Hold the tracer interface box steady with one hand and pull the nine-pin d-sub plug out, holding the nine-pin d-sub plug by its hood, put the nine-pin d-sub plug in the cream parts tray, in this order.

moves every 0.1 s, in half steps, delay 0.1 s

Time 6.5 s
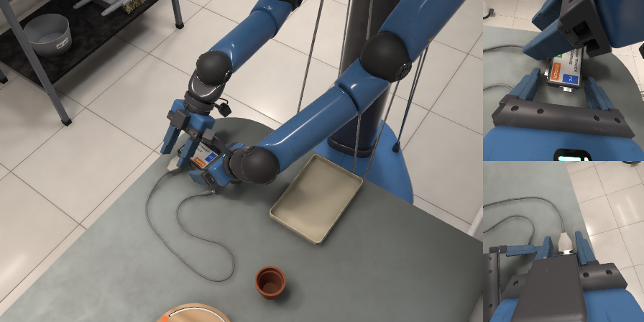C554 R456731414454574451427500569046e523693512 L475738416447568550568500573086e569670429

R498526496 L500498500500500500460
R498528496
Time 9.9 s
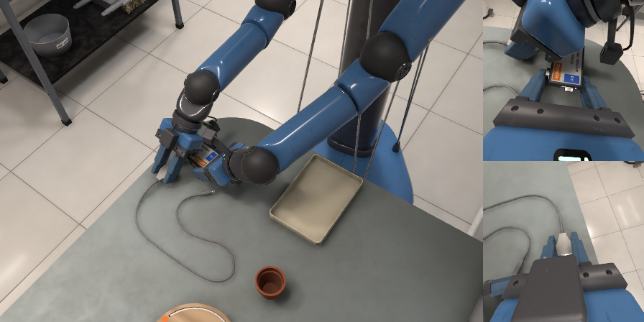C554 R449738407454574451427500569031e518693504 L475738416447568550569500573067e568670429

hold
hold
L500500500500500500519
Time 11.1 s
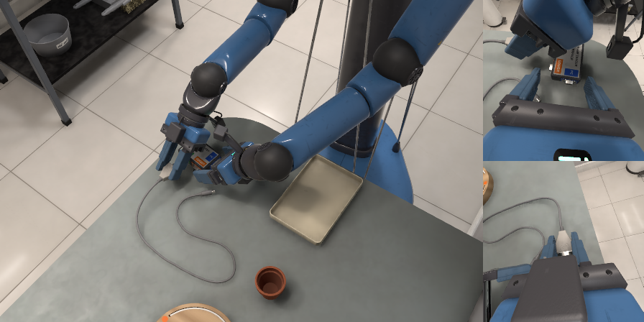C554 R455730404455569444423501564031e520693507 L480733412439566544566511575086e579678433

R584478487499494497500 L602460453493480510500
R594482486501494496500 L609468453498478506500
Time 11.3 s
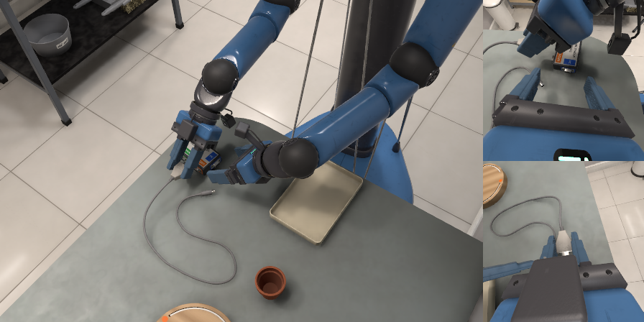C554 R463727402456568442422502562031e522693509 L489728408433564537560517578086e589684437

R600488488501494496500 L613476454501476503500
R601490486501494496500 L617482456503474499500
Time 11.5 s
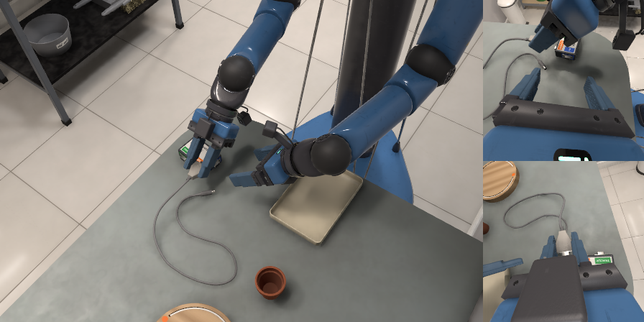C554 R473725401458569441420503560031e522693511 L501724403428563531553520583086e599688442

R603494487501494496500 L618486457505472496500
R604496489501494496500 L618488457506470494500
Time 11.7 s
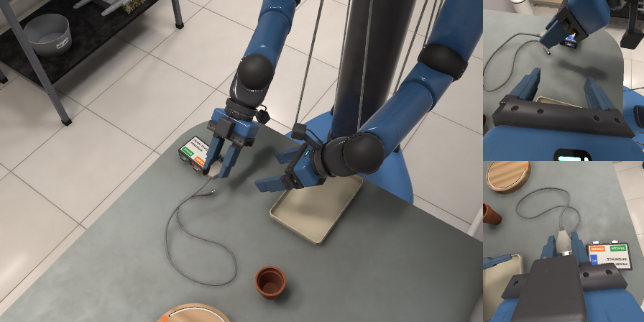C554 R485723400460570440419504559031e523693513 L514722398426562524544519588086e607691447

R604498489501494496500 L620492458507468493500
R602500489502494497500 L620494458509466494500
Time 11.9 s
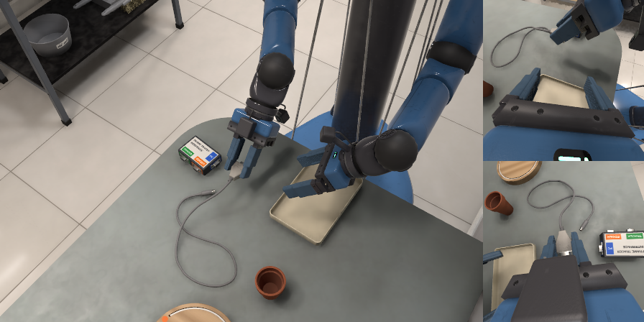C554 R499723398463571440418505557031e522693513 L531720392424564515531516594086e615692454

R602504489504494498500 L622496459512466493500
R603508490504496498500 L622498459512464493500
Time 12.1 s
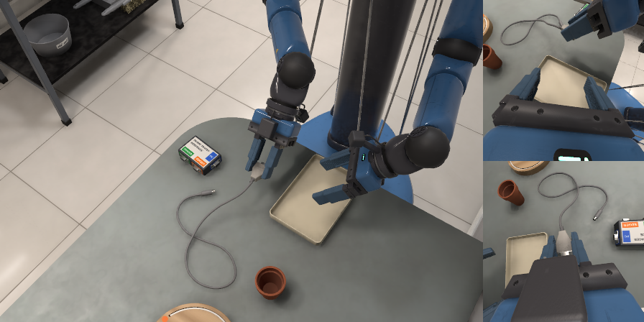C554 R508723398464571440417506555031e522693512 L541720389424564509522513597086e616693457

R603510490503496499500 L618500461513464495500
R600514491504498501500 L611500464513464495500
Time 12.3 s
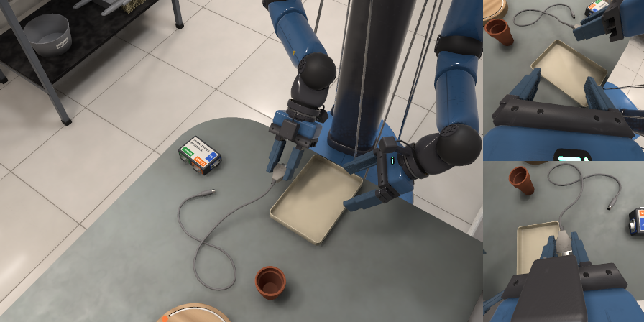C554 R519724397466572440416505554031e522693509 L554719385425566502509508599086e618693460

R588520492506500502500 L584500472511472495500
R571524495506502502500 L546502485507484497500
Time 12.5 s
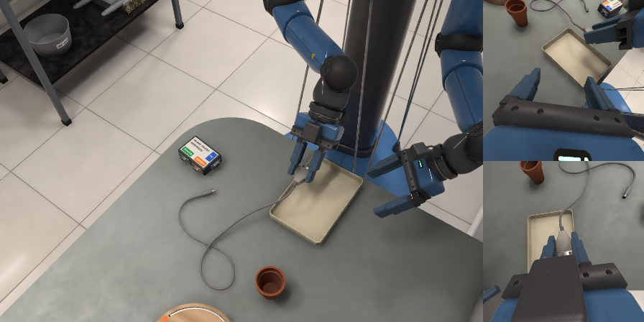C554 R530725396465573441416504554031e524693505 L567719381426567495496503600086e619693463

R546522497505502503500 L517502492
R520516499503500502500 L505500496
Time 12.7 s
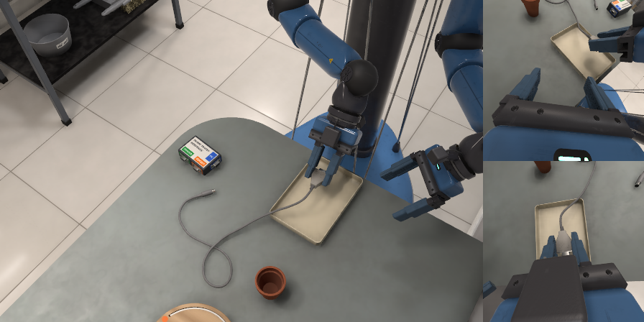C554 R539728395464574443416502555031e526692501 L573719379427568492489500599086e619693463

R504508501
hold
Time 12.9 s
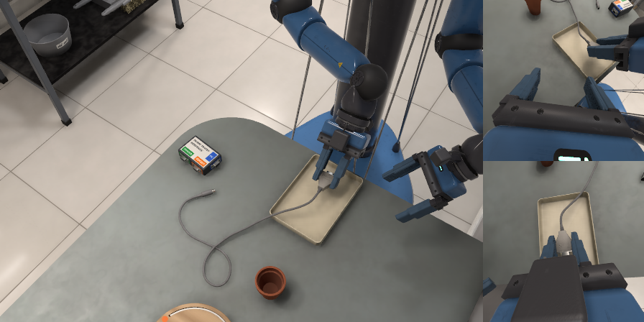C554 R541730395463574444416500555031e527692500 L573719379427568492489500599086e619693463

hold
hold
